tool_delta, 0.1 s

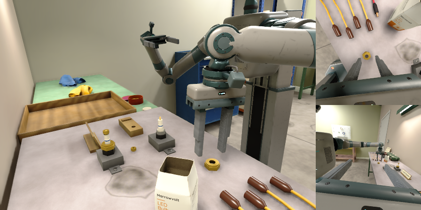R 37 43 1104, 41 10 -91, -91 8 -40, 128. L 119 280 456, -6 100 0, -96 -6 -28, 54. Camera 333, -2 32 95, 100 5 0

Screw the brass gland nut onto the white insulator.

R500500500500500500500 L504496519506501488500
